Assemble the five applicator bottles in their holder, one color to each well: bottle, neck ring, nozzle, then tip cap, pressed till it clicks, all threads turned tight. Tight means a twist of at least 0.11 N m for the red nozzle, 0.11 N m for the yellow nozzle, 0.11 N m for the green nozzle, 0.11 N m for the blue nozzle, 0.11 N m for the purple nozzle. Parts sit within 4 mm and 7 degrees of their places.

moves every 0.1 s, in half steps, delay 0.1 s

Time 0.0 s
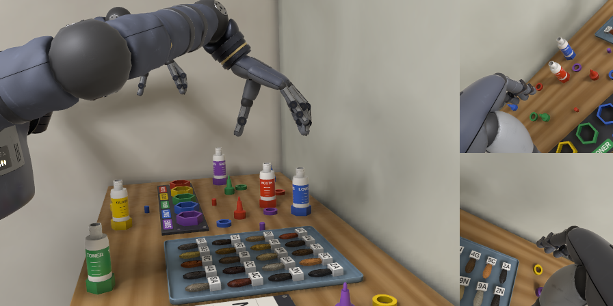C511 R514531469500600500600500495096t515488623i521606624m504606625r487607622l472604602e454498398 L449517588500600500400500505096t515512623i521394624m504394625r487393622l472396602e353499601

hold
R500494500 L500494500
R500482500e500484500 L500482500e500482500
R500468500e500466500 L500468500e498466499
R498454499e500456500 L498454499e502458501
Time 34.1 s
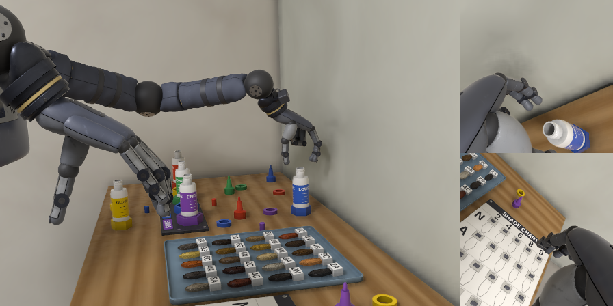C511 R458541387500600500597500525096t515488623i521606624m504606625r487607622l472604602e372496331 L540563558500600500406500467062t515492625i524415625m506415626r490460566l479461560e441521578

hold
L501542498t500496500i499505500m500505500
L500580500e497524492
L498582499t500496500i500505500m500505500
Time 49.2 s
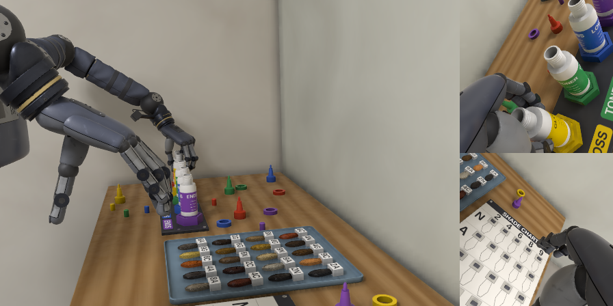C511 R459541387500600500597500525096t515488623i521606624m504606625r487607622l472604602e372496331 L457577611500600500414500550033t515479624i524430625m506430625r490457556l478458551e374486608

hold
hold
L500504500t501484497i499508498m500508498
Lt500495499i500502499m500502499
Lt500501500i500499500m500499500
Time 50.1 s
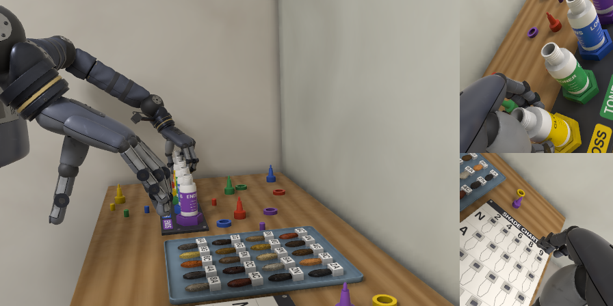C511 R459541388500600500597500525096t515488623i521606624m504606625r487607622l472604602e372496331 L457577611500600500413500550041t515483624i524426625m506426625r490457556l478458551e374486608

L511440504500484500500t500507500r500502506l501502505
L524434509500480500500r500502504l500502504
L537442514500480500500r500502506l501502506e510478497
L555460524500480500500r500501505
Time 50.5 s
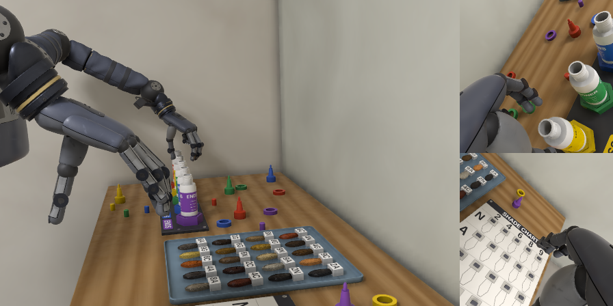C511 R458541387500600500597500525096t515488623i521606624m504606625r487607622l472604602e372496331 L462564613500600500408500538057t515489624i524418625m506417625r490459561l478460555e373481607

L570482529500480500500l501501504
L584506533500480500500
L593524538500480500500r500500501l500500501
L593540538501480498500r500500501
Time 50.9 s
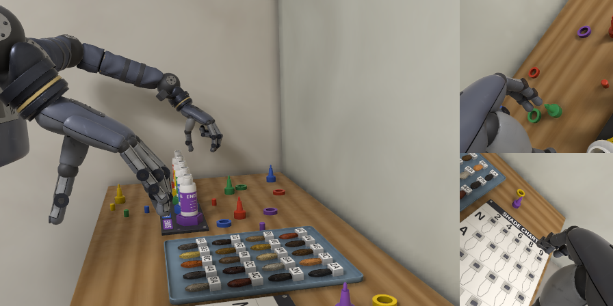C511 R459541387500600500597500525096t515488623i521606624m504606625r487607622l472604602e372496331 L479564620500600499403500524057t515490624i524418625m506417625r490460565l479461559e384491609

L590552535503480499500
L584560533503480499500
L578564530502480501500
L562562524503480499500
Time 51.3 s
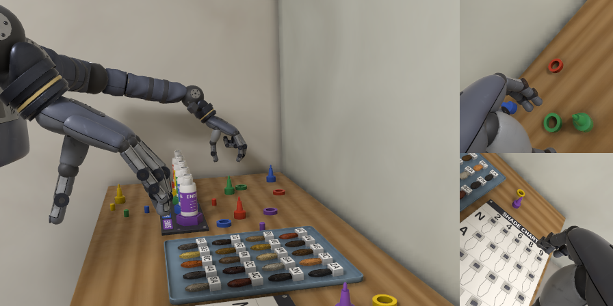C511 R459541387500600500597500525096t515488623i521606624m504606625r487607622l472604602e372496331 L497577627500600499400500509057t515490624i524418625m506417625r490460566l479461559e401511605

L544554515503482499500
L521532508503488499500
L507510503
hold
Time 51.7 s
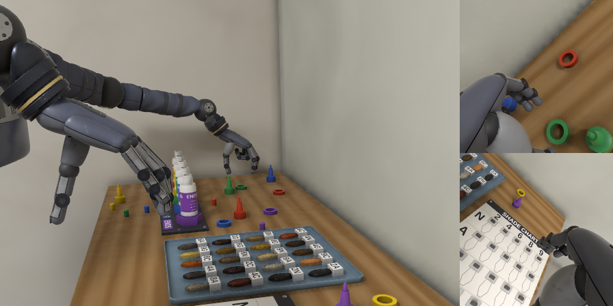C511 R459541387500600500597500525096t515488623i521606624m504606625r487607622l472604602e372496331 L503584630500600500400500500057t515490624i524418625m506417625r490460566l479461559e408517602

hold
L501528498t500495500i500504500m500504500
L501554498t500494500i500505500m500505500
L501556498i500505500m500505500
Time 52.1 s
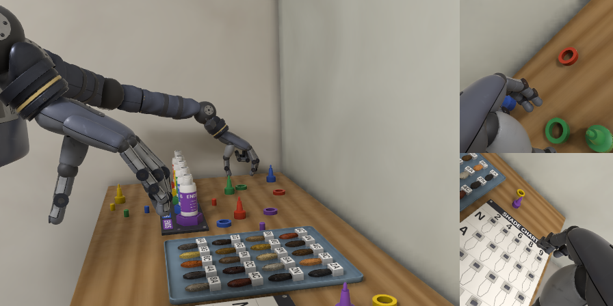C511 R459541387500600500597500525096t515488623i521606624m504606625r487607622l472604602e372496331 L503590629500600500400500500051t515486624i524421625m506420625r490460566l479461559e410520600

L499540502t500496500i500505500m500505500
L498526499t500496500i500505500m500505500
L498516499t500496500m500505500
L500508500t500496500i500504500m500505500
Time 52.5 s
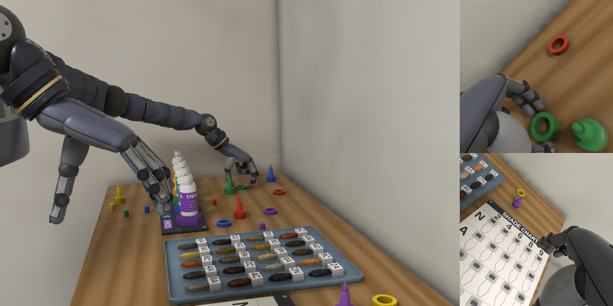C511 R459541387500600500597500525096t515488623i521606624m504606625r487607622l472604602e372496331 L503596629500600500400500500040t515481624i524427625m506426625r490460566l479461559e411523598

Lt500496500i500504500m501505500
Lm501505500
Lt500495500i500504500m500505500
Lt500495500m500505500
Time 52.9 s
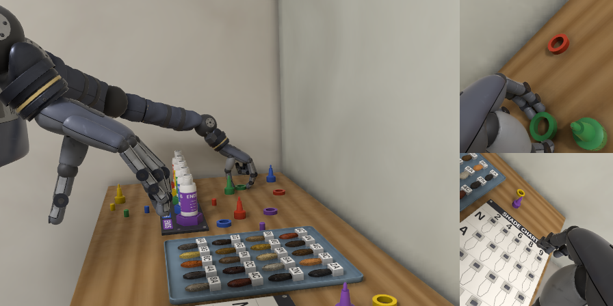C511 R458541387500600500597500525096t515488623i521606624m504606625r487607622l472604602e372496331 L503596629500600500400500500034t515480625i524431625m507432625r490460566l479461559e412523598

Lt500499500i500504501m500501500
L500498500t500496499i499500500m500501499
L500472500500492500500t500490498i499502499m500504498r500500499l500499499
L497440497500484500500t501485497i499504498m499506498r500500497l501500497e470450527
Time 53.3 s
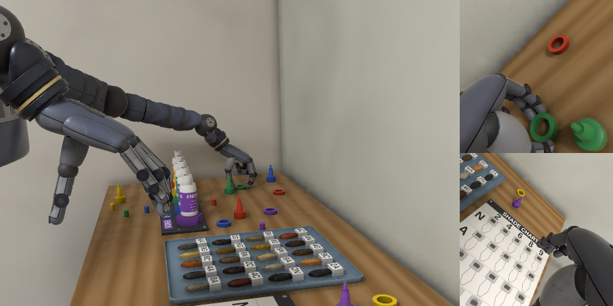C511 R459541387500600500597500525096t515488623i521606624m504606625r487607622l472604602e372496331 L503595629500600500400500498032t515479624i523431625m507433625r490460566l479461559e410522599

L485420488500480500500t501488498l501499497
L471418476498478499500r500500497
L459422461498478499500t501488498i500505499m500507498r500500497l501500498
L450430451500480500500t501487497i500506499l500500498
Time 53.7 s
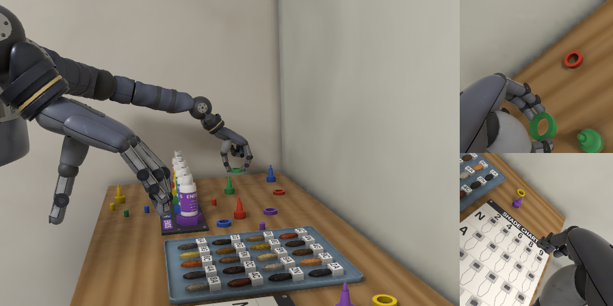C511 R459541387500600500597500525096t515488623i521606624m504606625r487607622l472604602e372496331 L497577625500600500402500482030t515478624i523432625m506433625r490460562l479460556e398507606

L443440443500480500500t501486497m500508497r500500497l500500498
L438446439497480501500i499506499l500500498
L433454435497480501500r500499497l500499498
L431460435497478501500l500499498
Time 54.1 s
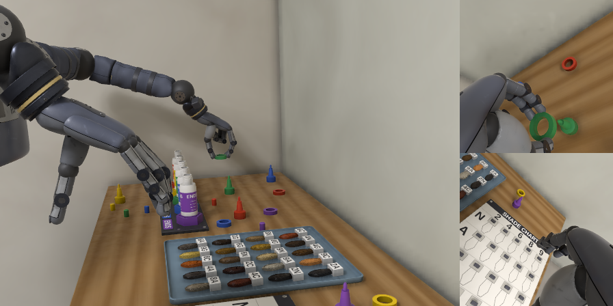C511 R459541387500600500597500525096t515488623i521606624m504606625r487607622l472604602e372496331 L484566612500600501405501468030t515477624i524432625m506433625r490460559l479460553e385492609

L432466433497478501500
L430472432497480501500t500486497r499499498l500499499
L430480432497480501500e461468491
L433488435499480502500
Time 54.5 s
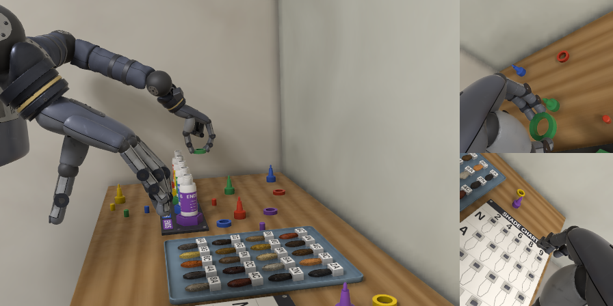C511 R459541387500600500597500525096t515488623i521606624m504606625r487607622l472604602e372496331 L469559598500600500411500454030t515477624i524432625m506433625r490458557l478459552e374481607

L447502449499478502500r500498499l500499499
L462512464497480501500
L482512480497488501500
Lt500491498i499504499m500506498
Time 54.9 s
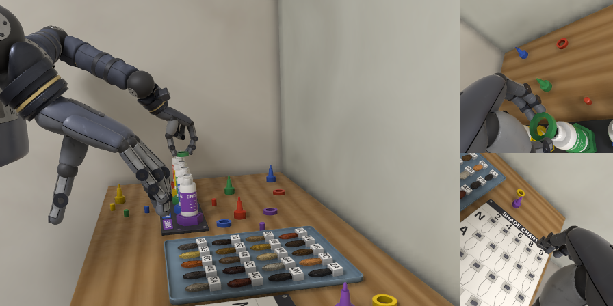C511 R459541387500600500597500525096t515488623i521606624m504606625r487607622l472604602e372496331 L460560590500600500418500442030t515477624i524432625m506433625r490457556l478458551e372480607

hold
hold
L500500500m500505498
L500504500
L501510498
